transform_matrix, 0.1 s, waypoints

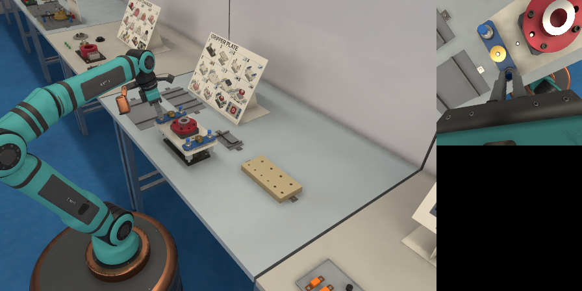R 332 169 979, 21 -1 -98, -5 -100 0, 13. Base. Camera 110 -1021 1700, 29 75 -59, 93 -37 -1
matrix: 0.975 -0.052 0.214 0.332 -0.051 -0.999 -0.009 0.169 0.214 -0.002 -0.977 0.979; gripper: 0.013
base: 0.000 0.000 0.000

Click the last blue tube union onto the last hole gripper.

matrix: 0.977 -0.065 0.203 0.332 -0.063 -0.998 -0.016 0.169 0.204 0.003 -0.979 0.969; gripper: 0.000
base: 0.000 -0.001 0.000
